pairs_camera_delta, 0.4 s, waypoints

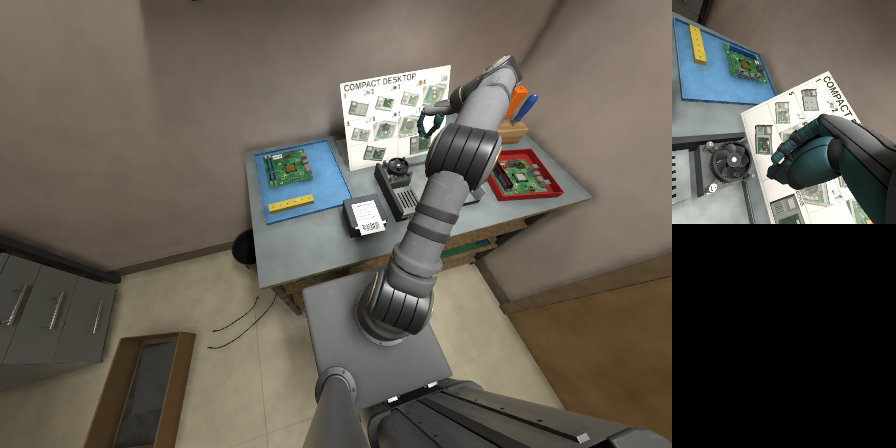R 270 -274 681, 0 50 86, -78 -54 31, 1, tips 13 32 105, 17 47 105, 3 45 106. Base. Camera 673, 0 -50 -86

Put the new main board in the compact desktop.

position x=+0 y=+0 z=+0 rotation rx=+0.0 ry=-0.1 rz=+0.0 grip=-1 thumb thumb_x=+0 thumb_y=+4 thumb_z=-2 index index_x=+0 index_y=-2 index_z=-1 middle middle_x=+0 middle_y=-2 middle_z=-1 | base forward=+5 left=+74 turn_left=+0.1
